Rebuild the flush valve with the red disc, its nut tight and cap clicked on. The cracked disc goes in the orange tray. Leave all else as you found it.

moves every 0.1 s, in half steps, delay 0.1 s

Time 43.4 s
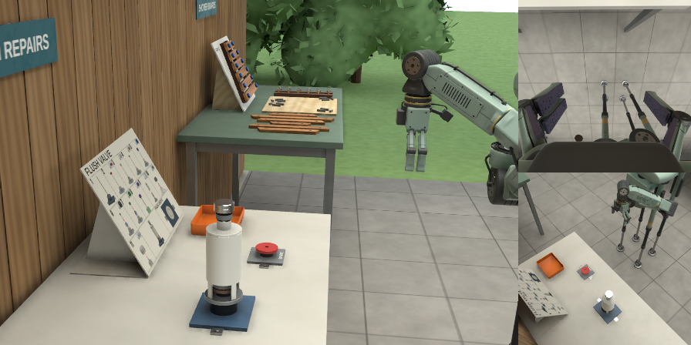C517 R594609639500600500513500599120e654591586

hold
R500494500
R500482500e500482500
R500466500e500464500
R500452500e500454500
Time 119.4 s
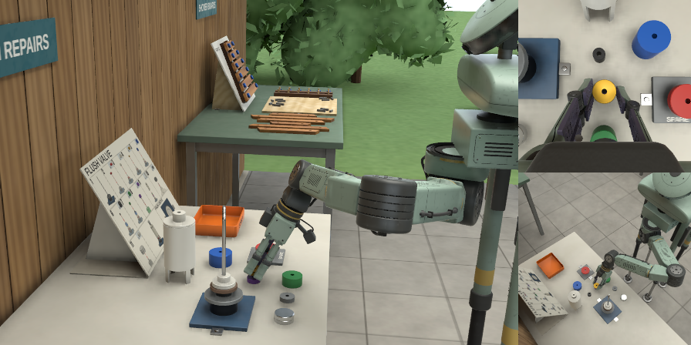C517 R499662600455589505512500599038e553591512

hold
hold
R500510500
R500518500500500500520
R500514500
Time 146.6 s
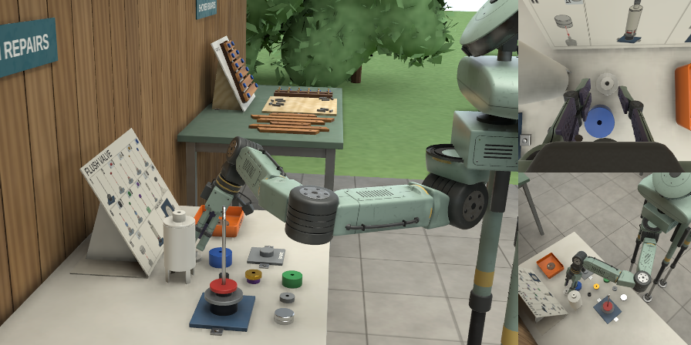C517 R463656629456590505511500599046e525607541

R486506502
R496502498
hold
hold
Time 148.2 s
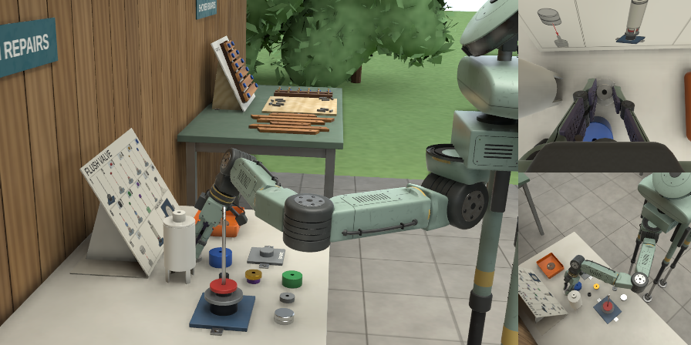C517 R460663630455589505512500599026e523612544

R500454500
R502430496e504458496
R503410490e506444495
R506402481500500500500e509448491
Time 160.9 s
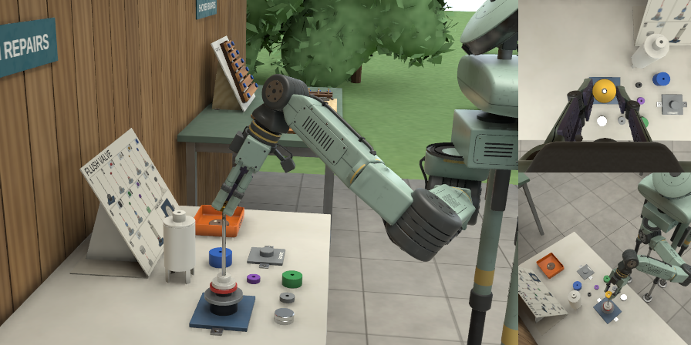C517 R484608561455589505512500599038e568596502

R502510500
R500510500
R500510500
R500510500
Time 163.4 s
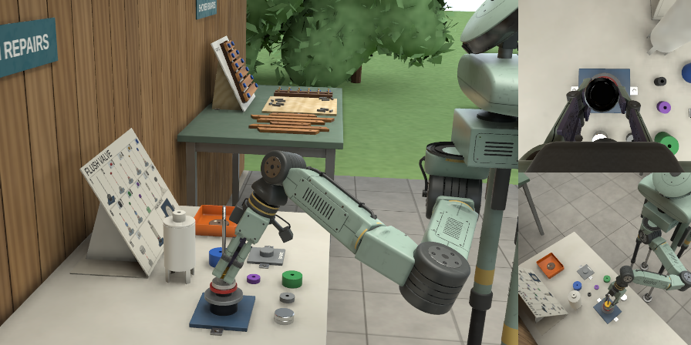C517 R484645561455589505512500599042e573619499

hold
hold
hold
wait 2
R516492500e511490495
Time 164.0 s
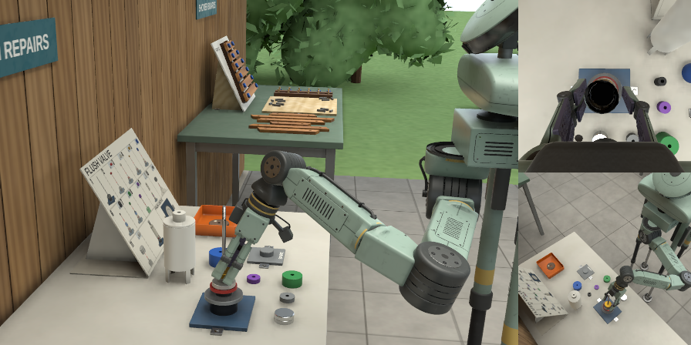C517 R484645561455589505512500599058e573619499

R535482504e523486489
R547474523
R549476547500500500518
R536486572
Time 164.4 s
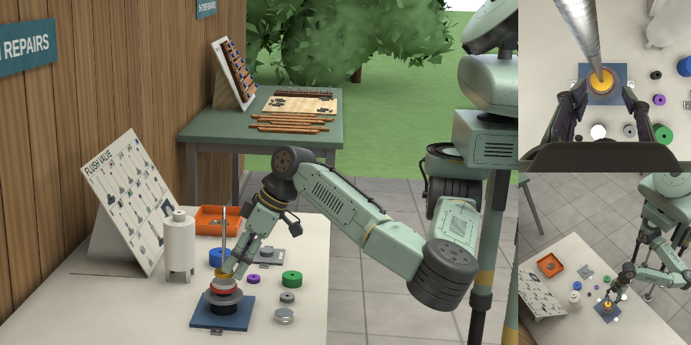C517 R490641563455589505512500599058e576616498

R520498586e442474521
R505510596e423476533
R493516597e413482546
R485520598e413484550
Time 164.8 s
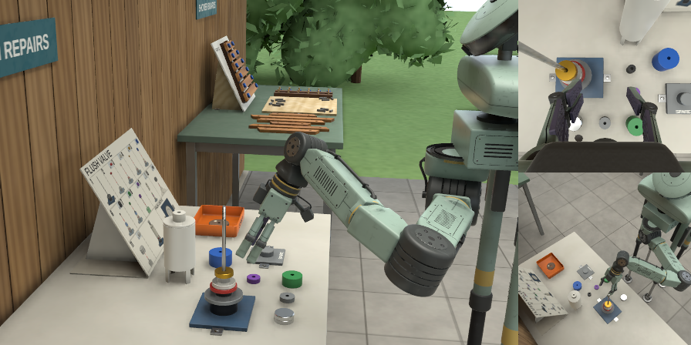C517 R495640581455589505511501599076e565612502

R479524597
R474524591
R470528590
R463530587e431502568
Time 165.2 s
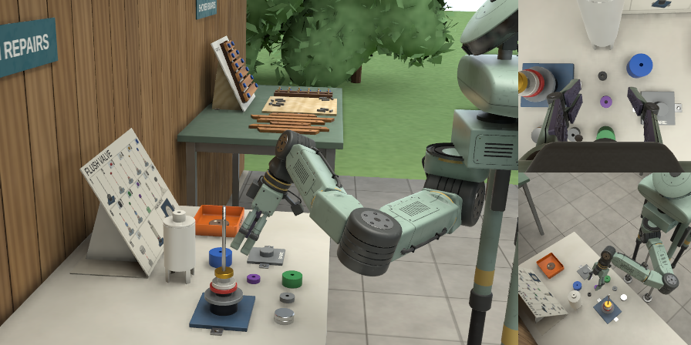C517 R491645602455589504511501599076e545609515

R461532581e441502565
R459530567
R461528551
R467520530
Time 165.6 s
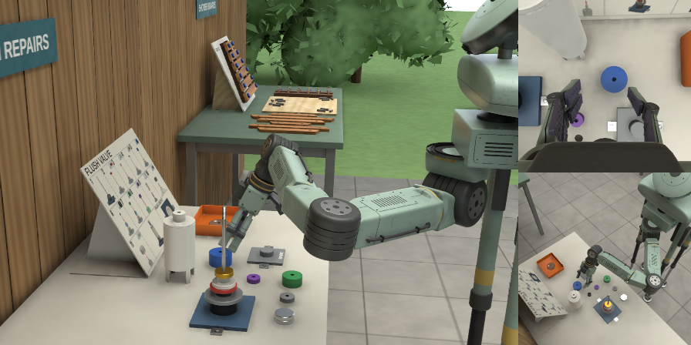C517 R483652619455589504511501599076e532610530

R475514515
R488506503
R496502500
hold
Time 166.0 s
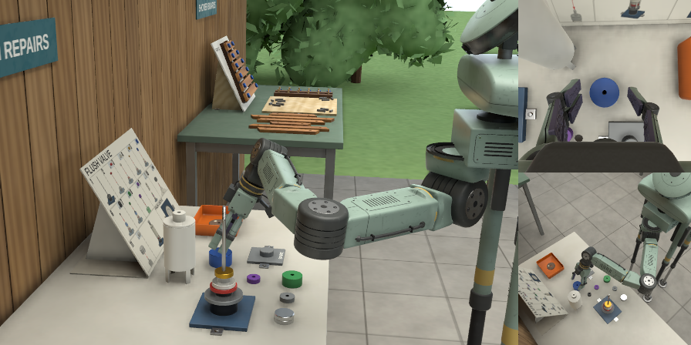C517 R478655624455589505512500599076e529612534

hold
R500516500
R500532500
R500536500e503514494
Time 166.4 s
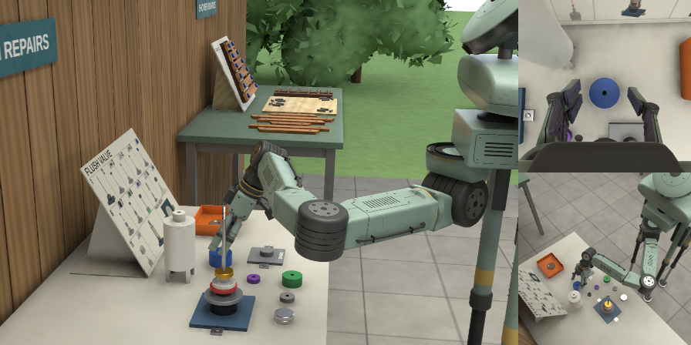C517 R477658624455589505512500599076e529613534

R502532500e503508494
R500524500e502512498
R500516500500500500469e502512498
R500510500e500506500
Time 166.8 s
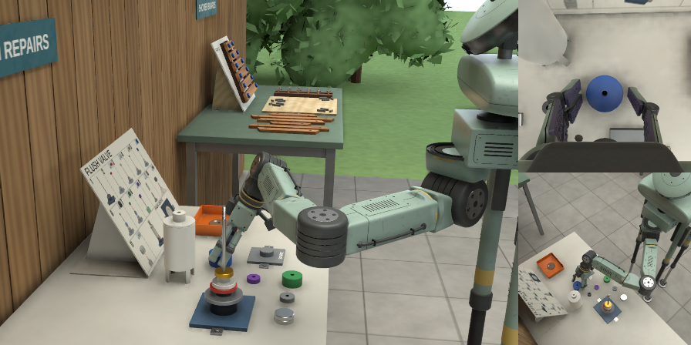C517 R477664624455589505512500599076e529616534

Re500504500
R500500500
R500500500
hold
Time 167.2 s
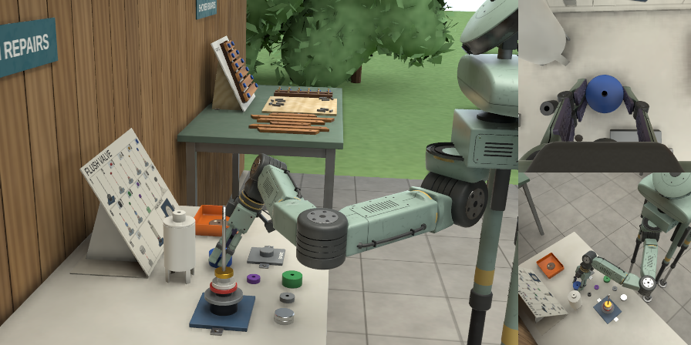C517 R477665624455589505512500599057e529616534

hold
R500480500
R502456496
R502432484e505464487
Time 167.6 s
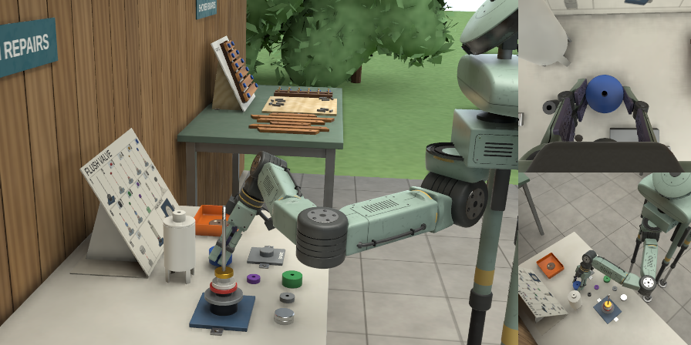C517 R478662624455589505512500599057e529616534

R501414470
R502410460e521456472
R504412449e528460465
R506414441e534462462
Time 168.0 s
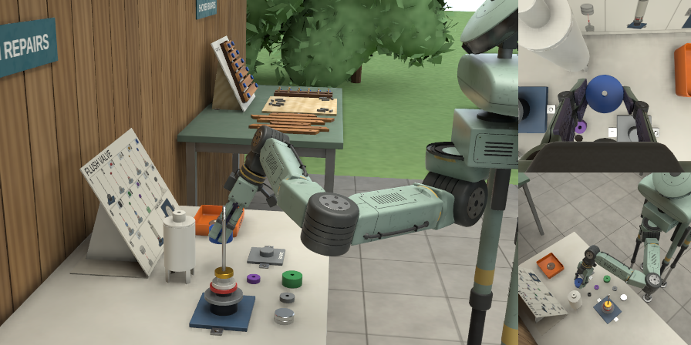C517 R478643616455589505512500599057e532607530

R505418437e536468462
R503420433e538468464
R504422431e540470463
R506424429
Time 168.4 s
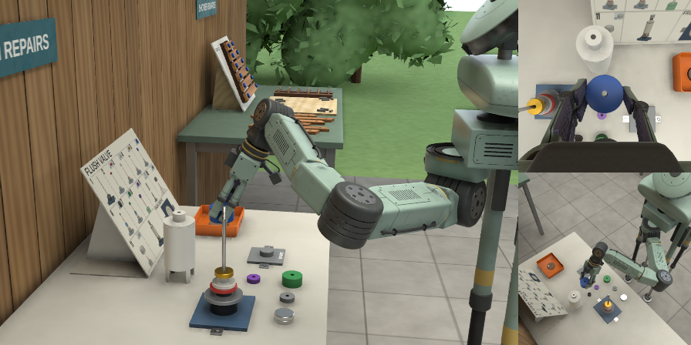C517 R479625602455589505512500599057e540600521

R506426425
R505432423
R505436423e545474471
R505436419e561456467
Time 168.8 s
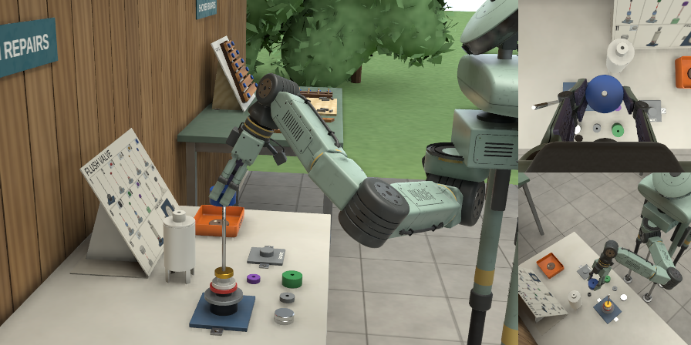C517 R481610586455589505512500599057e549596514

R507440417e561462469
R507452415e553482472
R505470421e542502475
R504496443e528514481
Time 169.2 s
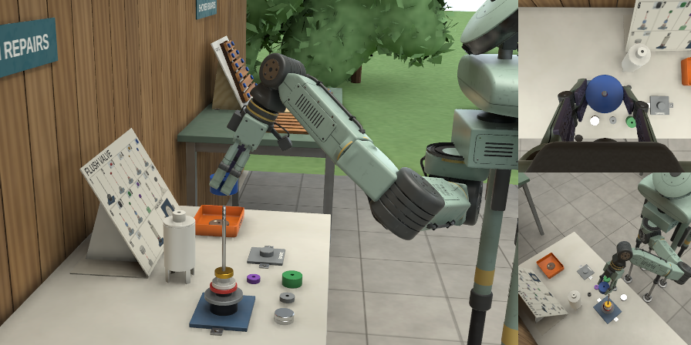C517 R482598568455589505512500599057e561589507

R502520466e520522484
R500528484e513520489
R500522496
R500514502
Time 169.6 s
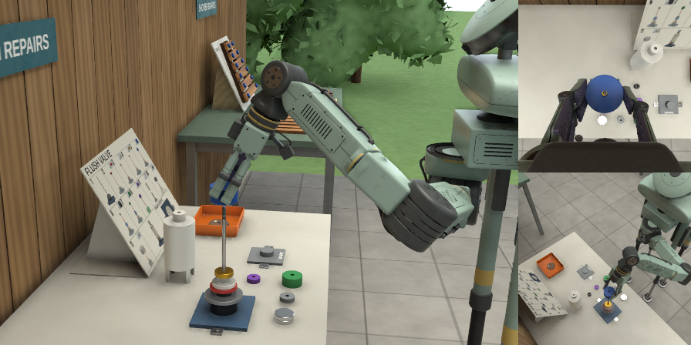C517 R483601561455589505512500599057e566593504

hold
R500500500
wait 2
R500502500
R500504500
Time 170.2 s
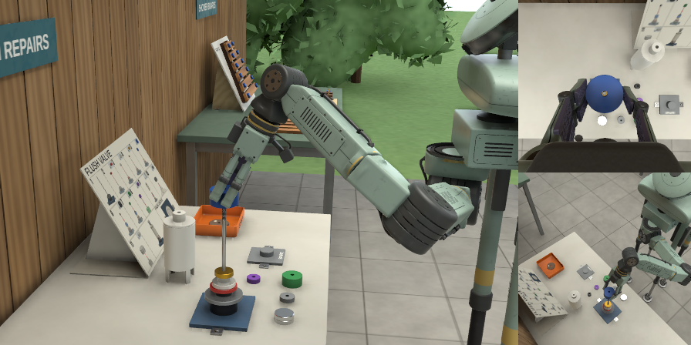C517 R483603561455589505512500599057e566594503

R500508500
R500510500
R500510500
R500510500
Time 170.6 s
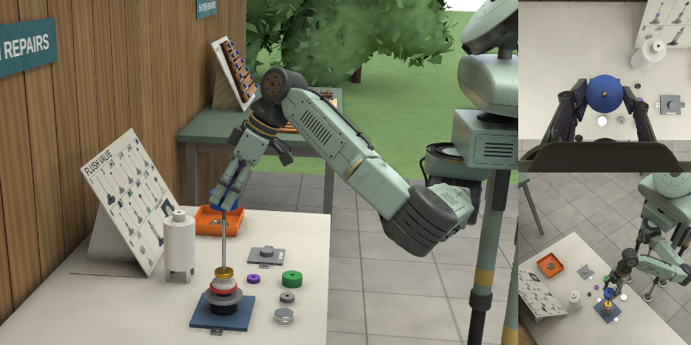C517 R483604561455589505512500599057e566595503

R500512500
R500512500
R500512500
R500510500
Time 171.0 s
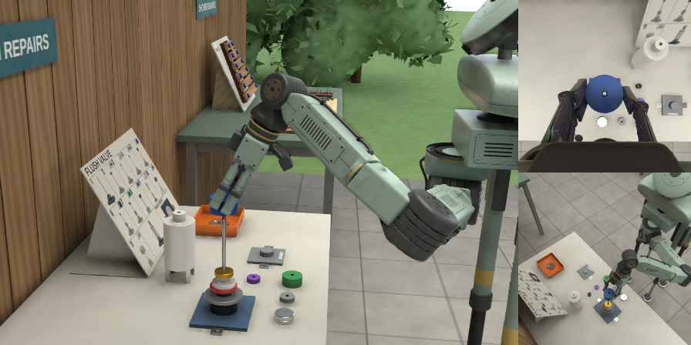C517 R483607561455589505512500599057e566597503

R500510500
R500512500
R500512500
R500510500
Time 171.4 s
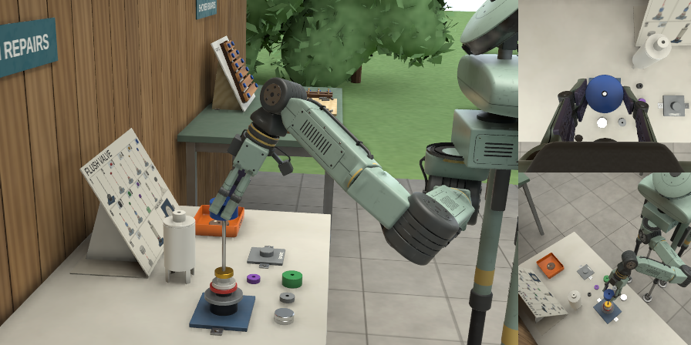C517 R483610561455589505512500599057e567598502

R500510500
R500510500
R500506500
hold
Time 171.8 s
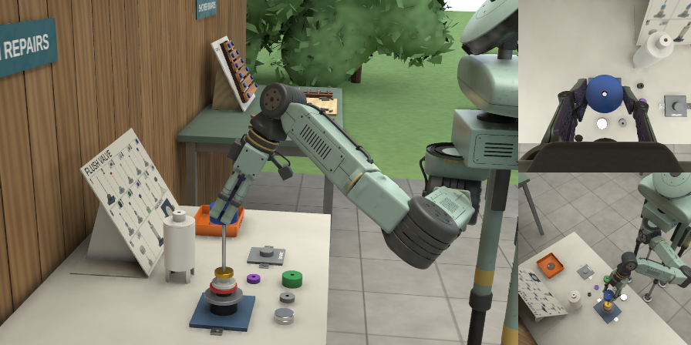C517 R483612561455589505512500599057e567600502

hold
R502518500e508508495
R500538500e509518493
R500558500e513530490
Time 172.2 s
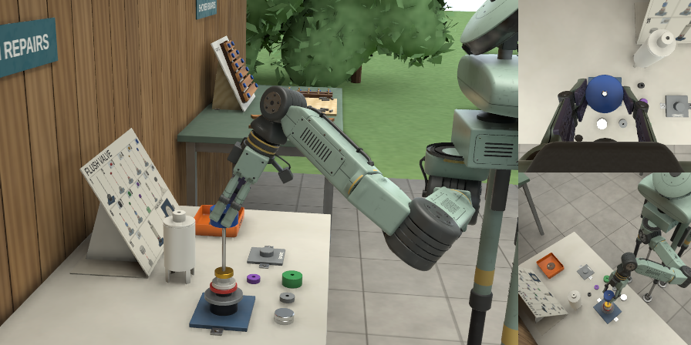C517 R483614561455589505512500599057e567600502

R500568500
R500574500
R500572500
R500560500
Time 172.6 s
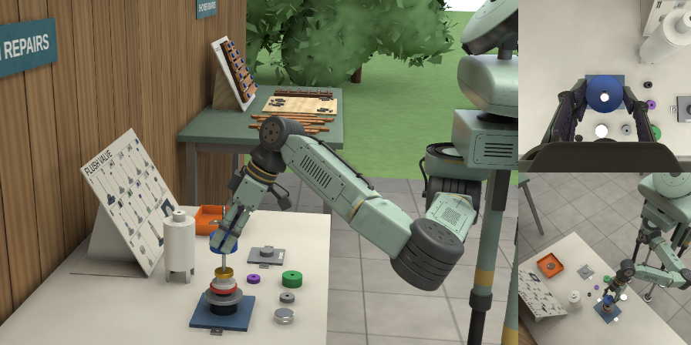C517 R483630561455589505512500599057e569609500

R502546500e510522497
R502534500
R500522500500500500519
R500512500
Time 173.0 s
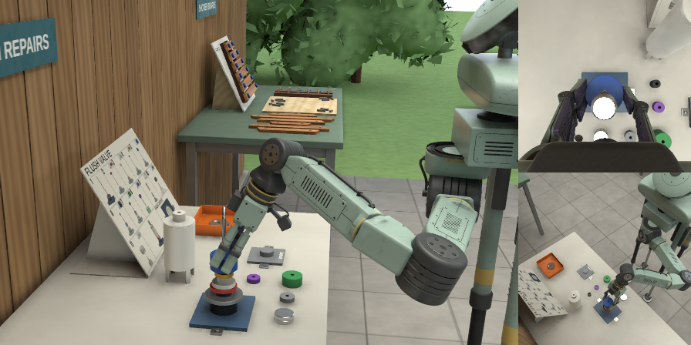C517 R483639561455589505512500599057e572615499

hold
R500500500
hold
hold
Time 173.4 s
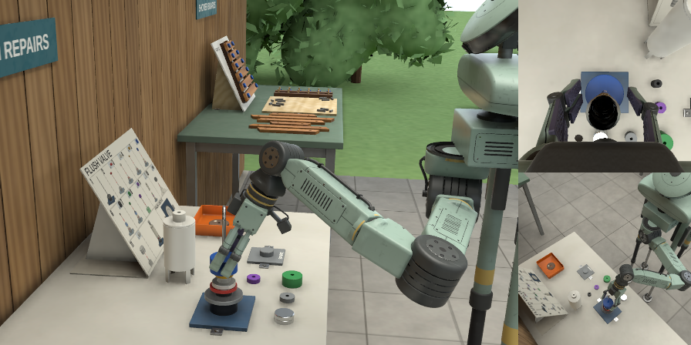C517 R483640561455589505512500599076e572616499

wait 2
R516486498
R534472500500500500466
R553462510
R565462527e519478492
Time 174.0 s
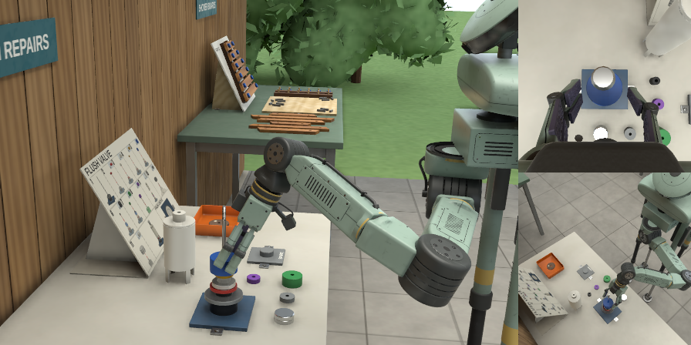C517 R486637561455589505511500599075e574615498

R564482547e506478497
R548510565e484488504
R529534577e459496515
R509552581e442504523
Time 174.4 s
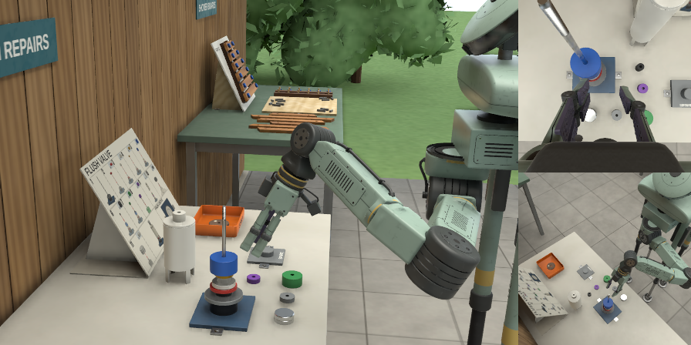C517 R499633571454589505511501599046e574611498

R491560580e433508530
R476564577
R459562569
R448558560
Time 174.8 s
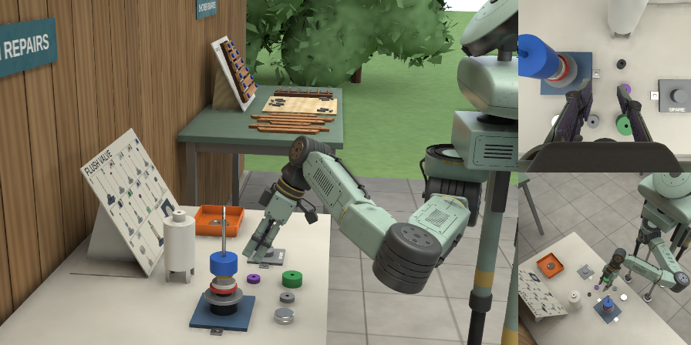C517 R498646588455589505511501599042e560613505

R443548545
R443536529e465512526
R453522515e476506521
R469510508e485504514
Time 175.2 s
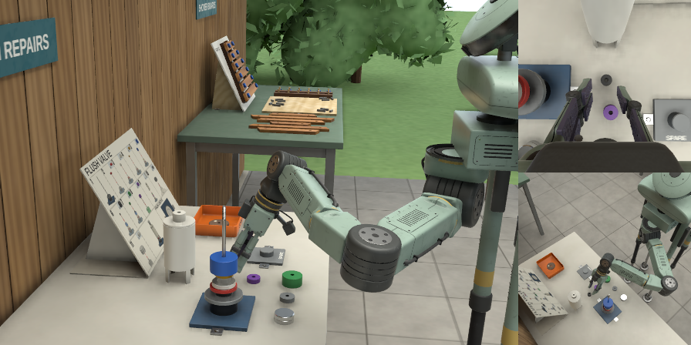C517 R486657598455589505511501599042e548616513

R484506502e496506502
Re500502500
hold
hold
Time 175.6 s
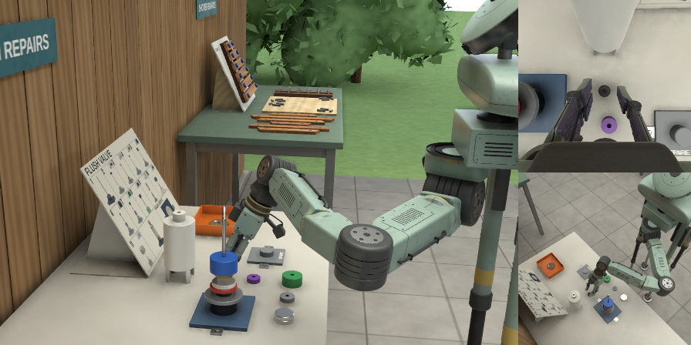C517 R482658599455589505512500599042e546617515

R498516500
R498532500
R500532500
R500522500500500500470
